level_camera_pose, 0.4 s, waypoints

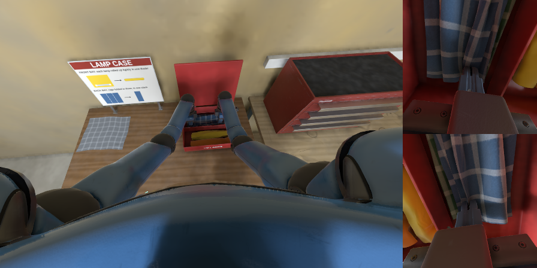R 132 806 518, 0 100 -5, -10 5 99, 2. L -75 805 498, 1 100 -5, 10 -5 -99, 2. Base. Head -6 63. Camera 834, 0 89 46, 100 0 0
R533701380500600495490505599002 L481701375501600495510495401002 B500500500 E500500

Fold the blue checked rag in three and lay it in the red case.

R533703380500600496490504599001 L481703375501600495510495401001 B499500500
